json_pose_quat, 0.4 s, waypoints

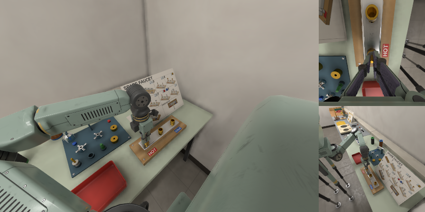R 490 -210 87, 0 0 -100, -100 0 0, 6. Base. Camera 219 -58 535, 57 -53 -63, -68 -74 0
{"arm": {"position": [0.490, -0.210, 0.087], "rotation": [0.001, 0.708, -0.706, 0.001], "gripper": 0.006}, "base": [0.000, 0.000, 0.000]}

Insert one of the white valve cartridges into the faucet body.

{"arm": {"position": [0.491, -0.209, 0.086], "gripper": 0.028}}
